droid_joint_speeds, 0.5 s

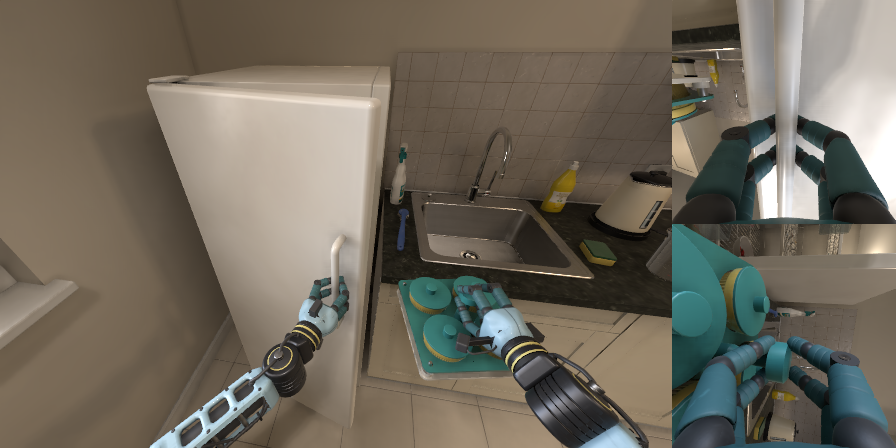R joints -27 46 3 138 -9 -34 49, 499 -278 691, 98 9 -19, 19 5 98, 11, tips 19 -16 131, 19 11 130, -19 11 129, -19 -19 131. L joints 17 21 -50 99 -53 -23 -11, 577 -9 630, 90 -44 -1, 44 90 0, 0, tips 19 6 130, 19 -3 131, -19 -2 130, -19 7 129. Torso joints 794. Base. Head 0 34. Camera 146 -5 1112, 82 0 -57, 0 -100 0

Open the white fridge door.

[0.00, 0.01, 0.00, -0.01, 0.01, 0.01, 0.00, 1.00, 0.000, 0.000, 0.000, 0.000, 0.000, 0.000, 0.000, 0.000, 0.000, 0.000, 0.000, 0.000, -0.74, 0.57, 0.38, 0.66, -0.43, 0.14, 0.45, 1.00, 0.000, 0.000, 0.000, 0.000, 0.000, 0.000, 0.000, 0.000, 0.000, 0.000, 0.000, 0.000, -0.001, 0.000, 0.000, 0.000, 0.00, 0.00]
